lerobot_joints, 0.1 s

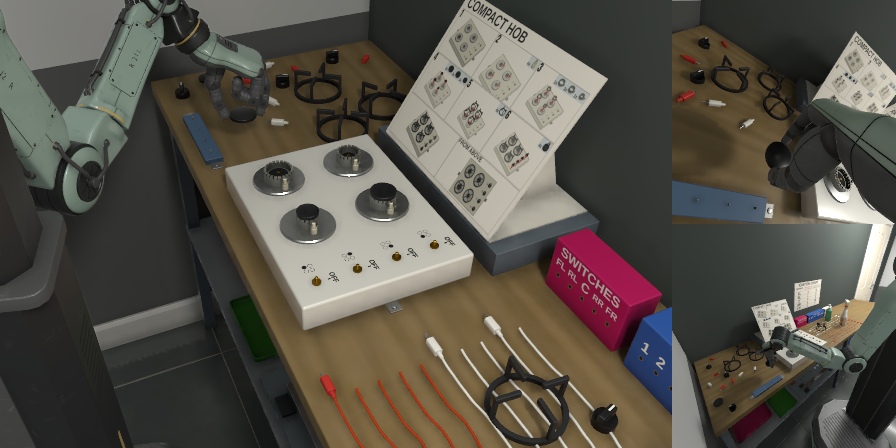R joints 25 12 107 -34 -98 53, 502 -317 908, 1 -2 -100, 2 -100 2, 29, tips 19 22 149, 20 88 150, 8 54 76, -13 52 68. Torso joints 677. Base. Camera -621 -313 1559, 76 -12 -64, -15 -99 1
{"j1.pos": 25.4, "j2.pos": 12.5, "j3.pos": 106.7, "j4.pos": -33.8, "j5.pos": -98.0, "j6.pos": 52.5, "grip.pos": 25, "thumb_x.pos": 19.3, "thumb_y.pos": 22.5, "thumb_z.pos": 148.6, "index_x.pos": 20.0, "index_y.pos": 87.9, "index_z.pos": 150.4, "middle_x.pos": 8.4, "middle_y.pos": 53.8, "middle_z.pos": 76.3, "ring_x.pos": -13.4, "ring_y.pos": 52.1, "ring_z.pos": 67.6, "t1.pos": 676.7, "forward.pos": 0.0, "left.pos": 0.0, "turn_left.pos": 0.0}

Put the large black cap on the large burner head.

{"j1.pos": 30.0, "j2.pos": 8.7, "j3.pos": 113.4, "j4.pos": -32.9, "j5.pos": -99.2, "j6.pos": 48.5, "grip.pos": 13, "thumb_x.pos": 20.1, "thumb_y.pos": 32.0, "thumb_z.pos": 147.4, "index_x.pos": 21.0, "index_y.pos": 79.8, "index_z.pos": 149.0, "middle_x.pos": 8.4, "middle_y.pos": 53.3, "middle_z.pos": 77.0, "ring_x.pos": -13.4, "ring_y.pos": 52.2, "ring_z.pos": 67.6, "t1.pos": 676.7, "forward.pos": 0.0, "left.pos": 0.0, "turn_left.pos": 0.0}
